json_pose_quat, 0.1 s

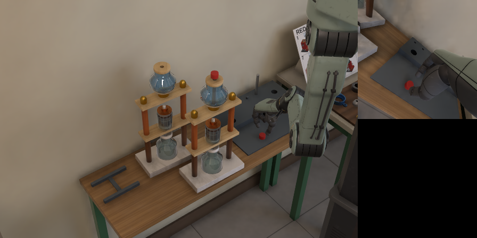R 431 -281 58, 0 0 -100, 99 -12 0, 19, tips 20 30 149, 20 82 150, 8 53 90, -13 48 80. Base. Camera -410 994 1509, 53 -51 -68, -71 -71 -2
{"arm": {"position": [0.431, -0.281, 0.058], "rotation": [0.000, -0.750, -0.662, 0.000], "gripper": 0.019, "thumb": [0.020, 0.030, 0.149], "index": [0.020, 0.082, 0.150], "middle": [0.008, 0.053, 0.090], "ring": [-0.013, 0.048, 0.080]}, "base": [0.000, 0.000, 0.000]}

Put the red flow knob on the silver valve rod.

{"arm": {"position": [0.430, -0.279, 0.053], "thumb": [0.020, 0.029, 0.149], "index": [0.020, 0.083, 0.150], "ring": [-0.014, 0.048, 0.080]}}
